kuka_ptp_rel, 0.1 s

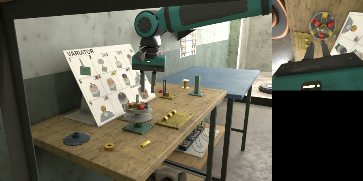R joints 21 -9 109 -4 75 71, 542 -204 141, 6 -10 -99, 100 -2 6, 24. Camera 455 563 344, 16 -95 -26, -99 -16 -2

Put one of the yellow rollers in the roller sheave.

PTP_REL {A1 0.19, A2 -0.73, A3 0.90, A4 -0.36, A5 -1.35, A6 -4.27}
